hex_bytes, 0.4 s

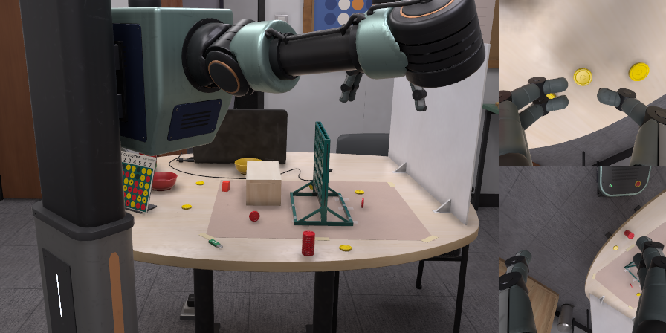R 242 139 927, 0 100 0, -72 0 69, 126, tips 0 -75 146, 12 74 147, -12 74 147. L -480 515 1715, 0 100 0, -72 0 -69, 32, tips 0 25 130, 12 -24 130, -12 -24 130. Base. Camera 570, 0 28 96, 100 0 0

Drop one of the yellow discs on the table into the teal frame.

8008008008008008000008008008008008008008008008007F47EEA297FC80081CBF6800800800800800800800800800800800800
